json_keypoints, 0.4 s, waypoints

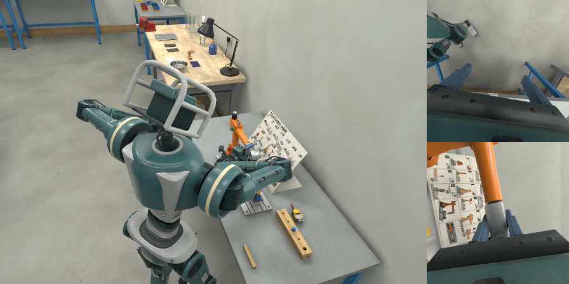R 548 -73 1034, 98 -20 -1, 1 0 100, 34. L 300 343 930, 0 0 -100, 71 70 0, 110. Base. Camera -506 -524 1956, 66 42 -62, 57 -82 5
{"right": {"points": [429.9, -48.8, 1035.2, 547.3, -72.7, 1007.5, 547.7, -72.5, 1061.2]}, "left": {"points": [299.9, 343.7, 1049.5, 346.6, 389.2, 929.6, 254.3, 297.6, 929.4]}, "base": [0.0, 0.0, 0.000]}

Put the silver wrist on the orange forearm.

{"right": {"points": [432.5, -45.2, 1035.2, 550.0, -69.0, 1024.3, 550.2, -68.9, 1044.4]}, "left": {"points": [299.8, 343.8, 1049.5, 346.5, 389.3, 929.6, 254.2, 297.7, 929.4]}, "base": [0.0, 0.1, 0.000]}
